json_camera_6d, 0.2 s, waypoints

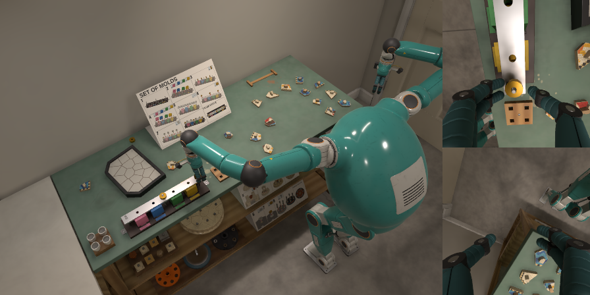R 790 -311 1818, 8 64 76, -44 71 -55, 67, tips 0 -43 145, 12 42 147, -12 42 147. L -103 116 1565, 8 64 77, -46 -66 59, 38, tips 0 28 145, 12 -27 147, -12 -28 146. Base. Camera 1354, -7 -64 -76
{"right": {"position": [0.790, -0.311, 1.818], "rotation": [0.896, 0.290, -0.336, -0.437, 0.710, -0.553], "gripper": 0.067, "thumb": [0.000, -0.043, 0.145], "index": [0.012, 0.042, 0.147], "middle": [-0.012, 0.042, 0.147]}, "left": {"position": [-0.103, 0.116, 1.565], "rotation": [-0.884, 0.399, -0.243, -0.461, -0.659, 0.595], "gripper": 0.038, "thumb": [0.000, 0.028, 0.145], "index": [0.012, -0.027, 0.147], "middle": [-0.012, -0.028, 0.146]}, "base": [0.000, 0.000, 0.000]}

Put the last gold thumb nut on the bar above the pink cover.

{"right": {"position": [0.791, -0.311, 1.818], "rotation": [0.896, 0.290, -0.336, -0.437, 0.710, -0.552], "gripper": 0.068, "thumb": [0.000, -0.043, 0.145], "index": [0.012, 0.042, 0.147], "middle": [-0.012, 0.042, 0.147]}, "left": {"position": [-0.104, 0.109, 1.557], "rotation": [-0.884, 0.399, -0.243, -0.461, -0.659, 0.594], "gripper": 0.039, "thumb": [0.000, 0.029, 0.145], "index": [0.012, -0.027, 0.147], "middle": [-0.012, -0.028, 0.146]}, "base": [0.000, 0.000, 0.000]}
